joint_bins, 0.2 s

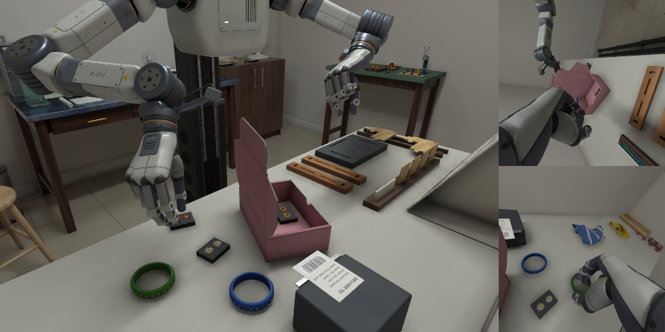R joints -7 62 -9 115 21 -74 91, 470 -452 912, 17 12 -98, 57 -82 0, 24, tips 15 28 124, 23 66 125, 6 66 126, -10 40 66, -22 39 60. L joints 60 35 -69 106 83 -55 -66, 507 -3 1012, 45 -22 -87, 44 90 0, 10, tips 15 -29 124, 15 -65 125, 6 -44 74, -10 -40 66, -22 -39 60. Torso joints 784. Camera 896 -671 1224, -66 61 -44, 68 74 0

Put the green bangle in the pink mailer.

121 123 128 111 120 143 132 64 128 128 128 128 128 128 128 128 128 128 128 128 128 128 128 128 128 128 129 128 128 128 29 128 128 128 128 128 128 128 128 128 128 128 128 128 128 128 128
